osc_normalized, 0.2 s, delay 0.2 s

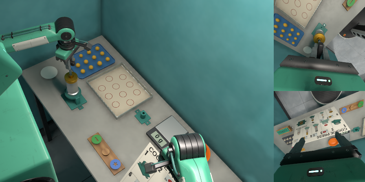R 459 -200 398, 0 0 -100, 0 100 0, 110. L 385 464 261, 0 0 -100, -80 -60 0, 15. Base. Camera 131 -398 1281, 35 48 -80, 87 -48 9

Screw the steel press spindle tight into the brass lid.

[0.000, 0.000, 0.000, 0.000, 0.000, 0.000, -1.00, -0.002, 0.005, -0.002, -0.005, -0.002, -0.635, 1.00, 0.000, 0.000, 0.000]
